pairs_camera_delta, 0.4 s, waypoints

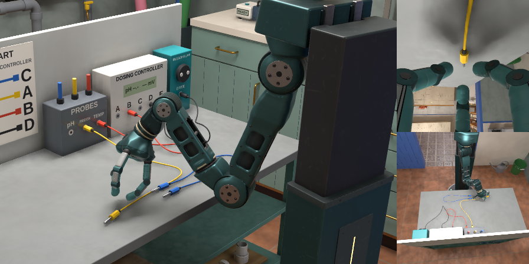R -194 149 1659, -31 92 -23, 62 2 -78, 31, tips 0 -24 153, 21 12 153, -20 12 153. Base. Camera 849, 4 -92 -39

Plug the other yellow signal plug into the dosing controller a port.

position x=-11 y=+48 z=-7 rotation rx=-6.8 ry=-0.7 rz=+3.0 thumb thumb_x=+0 thumb_y=-1 thumb_z=+0 index index_x=+0 index_y=+1 index_z=+0 middle middle_x=+0 middle_y=+1 middle_z=+0 | base forward=+0 left=+0 turn_left=+0.0
